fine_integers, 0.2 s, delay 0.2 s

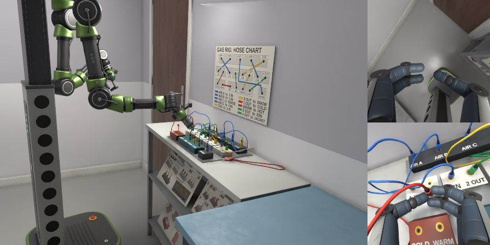R 612 -286 924, 67 -7 -74, -28 -95 -16, 0, tips 0 -9 129, 12 12 132, -12 3 128. L 358 341 1058, 11 33 -94, 48 -84 -24, 16, tips 0 17 130, 12 -16 131, -12 -16 130. Base. Camera -283 -1559 1334, 54 81 -24, 84 -54 3
61223,-28557,92432,-28452,4967,-11165,0,0,-860,12881,1152,1154,13219,-1152,340,12845,35833,34119,105762,-27449,-6868,-2663,1607,0,1712,12977,1151,-1601,13067,-1152,-1608,13049,0,0,0

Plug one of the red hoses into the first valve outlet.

62801,-28929,91068,-28469,3369,-11401,0,0,-507,12665,1152,399,12834,-1151,357,12863,35865,34101,105759,-27446,-6867,-2663,1614,0,1760,12995,1151,-1551,13108,-1152,-1534,13088,-4,-22,-1
